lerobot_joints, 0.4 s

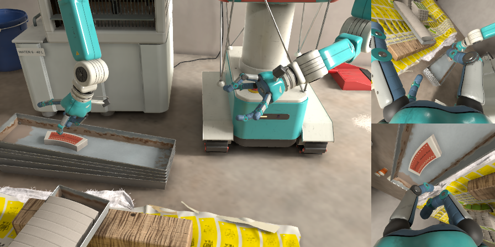R joints 53 78 -92 83 45 -49 70, 338 -634 195, -8 -50 -86, 98 -21 4, 27, tips 0 -7 123, -17 0 79, 0 33 123, -97 0 108. L joints 31 -1 -35 88 -131 35 -60, 434 -147 336, 30 -89 -34, -1 -36 93, 71, tips 0 42 123, 96 0 108, 0 -43 123, -96 0 108. Torso joints 25. Camera 1181 -248 767, -83 -3 -55, -3 100 0
{"right_j1.pos": 53.2, "right_j2.pos": 77.6, "right_j3.pos": -92.0, "right_j4.pos": 83.5, "right_j5.pos": 44.8, "right_j6.pos": -48.6, "right_j7.pos": 69.6, "right_grip.pos": 21, "right_thumb_x.pos": 0.0, "right_thumb_y.pos": -7.2, "right_thumb_z.pos": 122.6, "right_index_x.pos": -17.2, "right_index_y.pos": 0.0, "right_index_z.pos": 79.2, "right_middle_x.pos": 0.0, "right_middle_y.pos": 33.3, "right_middle_z.pos": 123.0, "right_ring_x.pos": -96.5, "right_ring_y.pos": 0.0, "right_ring_z.pos": 107.6, "left_j1.pos": 31.1, "left_j2.pos": -1.0, "left_j3.pos": -34.9, "left_j4.pos": 88.2, "left_j5.pos": -131.4, "left_j6.pos": 35.0, "left_j7.pos": -60.2, "left_grip.pos": 57, "left_thumb_x.pos": 0.0, "left_thumb_y.pos": 42.1, "left_thumb_z.pos": 123.0, "left_index_x.pos": 96.1, "left_index_y.pos": 0.0, "left_index_z.pos": 108.1, "left_middle_x.pos": 0.0, "left_middle_y.pos": -42.6, "left_middle_z.pos": 123.4, "left_ring_x.pos": -95.9, "left_ring_y.pos": 0.0, "left_ring_z.pos": 108.4, "t1.pos": 24.5}

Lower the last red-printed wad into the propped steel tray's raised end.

{"right_j1.pos": 47.6, "right_j2.pos": 76.7, "right_j3.pos": -92.6, "right_j4.pos": 81.2, "right_j5.pos": 41.0, "right_j6.pos": -46.2, "right_j7.pos": 72.8, "right_grip.pos": 19, "right_thumb_x.pos": 0.0, "right_thumb_y.pos": -4.0, "right_thumb_z.pos": 119.3, "right_index_x.pos": -17.2, "right_index_y.pos": 0.0, "right_index_z.pos": 79.1, "right_middle_x.pos": 0.0, "right_middle_y.pos": 32.5, "right_middle_z.pos": 123.1, "right_ring_x.pos": -96.9, "right_ring_y.pos": 0.0, "right_ring_z.pos": 107.2, "left_j1.pos": 31.1, "left_j2.pos": -1.0, "left_j3.pos": -34.9, "left_j4.pos": 88.2, "left_j5.pos": -131.3, "left_j6.pos": 35.0, "left_j7.pos": -60.2, "left_grip.pos": 57, "left_thumb_x.pos": 0.0, "left_thumb_y.pos": 41.4, "left_thumb_z.pos": 123.3, "left_index_x.pos": 95.6, "left_index_y.pos": 0.0, "left_index_z.pos": 108.5, "left_middle_x.pos": 0.0, "left_middle_y.pos": -42.5, "left_middle_z.pos": 123.5, "left_ring_x.pos": -95.6, "left_ring_y.pos": 0.0, "left_ring_z.pos": 108.5, "t1.pos": 24.5}
